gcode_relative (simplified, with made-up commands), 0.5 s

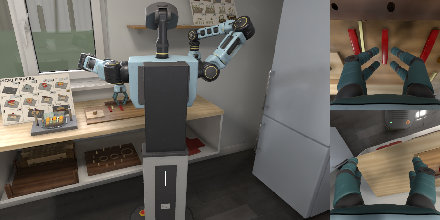R 348 -219 317, 0 0 -100, 0 100 0, 112, tips 19 -66 131, 19 66 131, -19 66 131, -19 -66 131. L 529 259 59, 0 0 -100, 28 -96 0, 25, tips 19 20 131, 19 -20 131, -19 -20 131, -19 21 131. Base. Camera -1078 95 656, 92 -9 -38, -9 -100 1

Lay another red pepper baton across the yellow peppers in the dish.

T2 G91 G1 X-0.1 Y0.6 Z-30.1 A0.0 B0.0 C0.0 S24.8
